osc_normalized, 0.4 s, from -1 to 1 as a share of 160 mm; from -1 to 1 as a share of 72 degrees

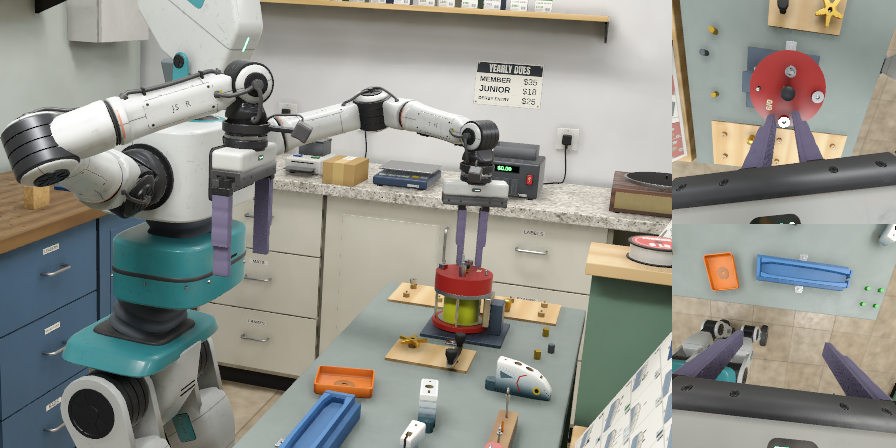R 320 -340 271, 0 0 -100, 0 -100 0, 128. L 549 291 142, 0 0 -100, -96 -29 0, 27. Base. Camera 877 -1585 654, -31 92 -23, 94 33 5

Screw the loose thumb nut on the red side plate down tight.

[0.000, 0.000, 0.000, 0.000, 0.000, 0.000, -1.00, -0.001, -0.002, -0.001, 0.000, 0.000, 0.112, 0.88, 0.000, 0.000, 0.000]
